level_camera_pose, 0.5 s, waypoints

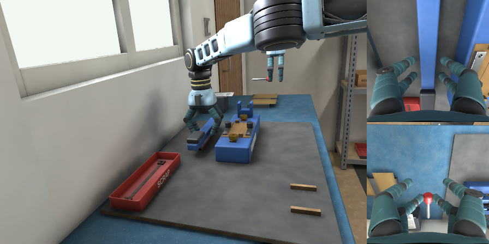R 339 172 1012, 0 100 0, -35 0 -94, 57, tips 19 -37 131, 19 37 131, -19 16 131, -19 -16 131. L 40 280 788, 0 100 0, 93 0 -36, 46, tips 18 31 131, 19 -31 131, -19 -31 131, -19 31 131. Base. Camera 336, -3 30 95, 99 10 0
R585543503500600500465500406057t500500500i500500500m500500500r500500500 L510570447500600500593500464046t500500500i500500500m500500500r500500500 B500500500

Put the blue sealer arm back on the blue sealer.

R585543503500600500465500406058m500483493r500517493 L510570447500600500593500464022t500487500i500512500m500512500r500488500
